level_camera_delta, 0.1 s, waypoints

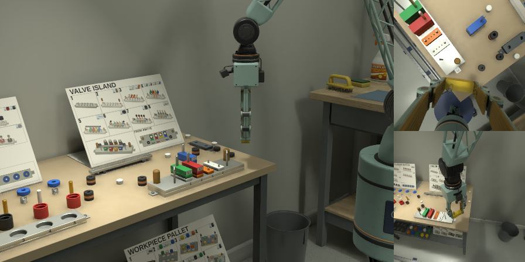R 159 492 1663, 1 100 1, 8 -1 100, 75. Base. Camera 621, -1 28 96, 100 2 0

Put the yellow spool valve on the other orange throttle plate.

R472499480499553500490 B500500500
